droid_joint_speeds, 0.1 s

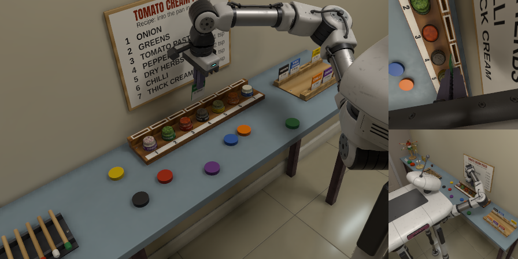R joints 42 113 -73 104 105 -96 156, 717 119 854, 21 0 -98, 98 0 21, 3. Torso joints 364. Base. Camera 16 618 1379, 65 -43 -63, -61 -79 -8

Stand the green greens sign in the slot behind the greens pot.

[-0.59, 0.08, -0.24, -0.22, -0.12, 0.11, 0.31, 0.95, 0.001, 0.000, 0.000, 0.00]
